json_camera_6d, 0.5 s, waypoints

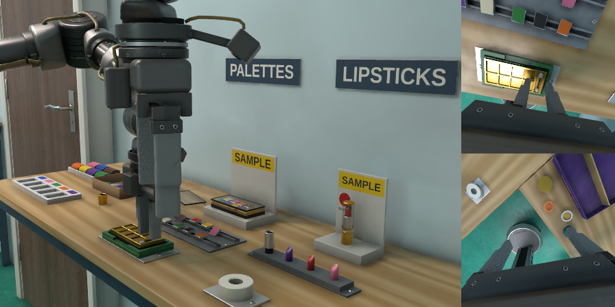R -71 31 498, 0 98 19, 29 18 -94, 110. L -152 143 968, 0 98 19, 65 15 -75, 30. Camera 1207, 0 -98 -19
{"right": {"position": [-0.071, 0.031, 0.498], "rotation": [0.958, -0.050, 0.283, 0.287, 0.180, -0.941], "gripper": 0.110}, "left": {"position": [-0.152, 0.143, 0.968], "rotation": [0.761, -0.119, 0.637, 0.648, 0.148, -0.747], "gripper": 0.030}}

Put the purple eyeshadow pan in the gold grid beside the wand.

{"right": {"position": [-0.071, 0.031, 0.498], "rotation": [0.959, -0.050, 0.281, 0.285, 0.181, -0.941], "gripper": 0.110}, "left": {"position": [-0.166, 0.097, 1.132], "rotation": [0.722, -0.126, 0.681, 0.692, 0.137, -0.708], "gripper": 0.030}}
